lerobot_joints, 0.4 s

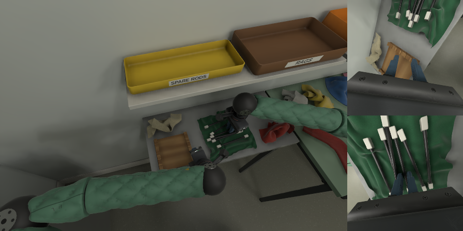R joints 80 41 -78 111 85 -97 -30, 719 -119 25, 0 0 -100, 99 15 0, 12. L joints 95 45 -96 139 52 -87 18, 615 87 74, 62 -5 -79, -78 -21 -59, 34. Torso joints 452. Base. Camera 417 211 748, 52 -9 -85, -21 -98 -3
{"right_j1.pos": 80.2, "right_j2.pos": 40.8, "right_j3.pos": -78.1, "right_j4.pos": 110.9, "right_j5.pos": 84.6, "right_j6.pos": -97.4, "right_j7.pos": -29.9, "right_grip.pos": 11, "left_j1.pos": 95.4, "left_j2.pos": 44.7, "left_j3.pos": -95.6, "left_j4.pos": 139.4, "left_j5.pos": 52.4, "left_j6.pos": -86.9, "left_j7.pos": 18.4, "left_grip.pos": 31, "t1.pos": 452.3, "forward.pos": 0.0, "left.pos": 0.0, "turn_left.pos": 0.0}

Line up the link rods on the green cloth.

{"right_j1.pos": 80.9, "right_j2.pos": 40.8, "right_j3.pos": -77.6, "right_j4.pos": 111.0, "right_j5.pos": 85.3, "right_j6.pos": -98.1, "right_j7.pos": -29.7, "right_grip.pos": 11, "left_j1.pos": 95.4, "left_j2.pos": 44.7, "left_j3.pos": -95.6, "left_j4.pos": 139.4, "left_j5.pos": 52.4, "left_j6.pos": -86.9, "left_j7.pos": 18.4, "left_grip.pos": 31, "t1.pos": 452.3, "forward.pos": -0.1, "left.pos": 0.0, "turn_left.pos": 0.0}
